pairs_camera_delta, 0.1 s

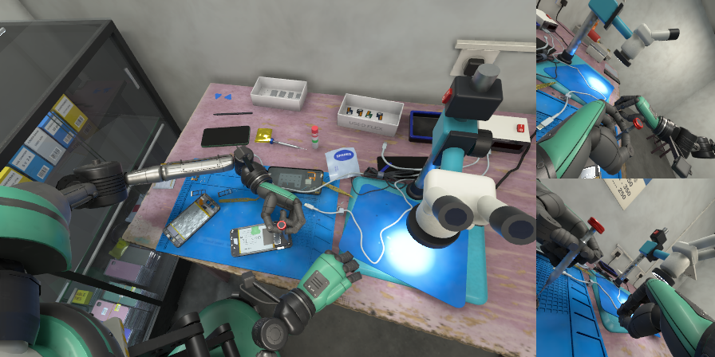R 159 183 624, 61 6 79, 46 -84 -29, 0, tips 13 40 123, 21 48 125, 4 50 125, -12 51 122, -28 53 109. L 35 128 627, -2 92 -39, -99 4 14, 0, tips 18 -38 105, 19 -54 107, 7 -45 63, -10 -43 56, -22 -41 51. Camera 694, -15 -52 -84

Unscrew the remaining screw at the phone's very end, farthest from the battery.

R: position x=+0 y=+0 z=+0 grip=+1 thumb thumb_x=+2 thumb_y=+3 thumb_z=+0 index index_x=+0 index_y=+3 index_z=+0 middle middle_x=+0 middle_y=+0 middle_z=+0 ring ring_x=+0 ring_y=+0 ring_z=+0 little little_x=+0 little_y=+1 little_z=+0 | L: position x=-2 y=-1 z=+0 rotation rx=+1.6 ry=+4.3 rz=+7.8 thumb thumb_x=+2 thumb_y=-16 thumb_z=-9 index index_x=+3 index_y=+14 index_z=-10 middle middle_x=+0 middle_y=+0 middle_z=+0 ring ring_x=+0 ring_y=+0 ring_z=+0 little little_x=+1 little_y=+0 little_z=+1
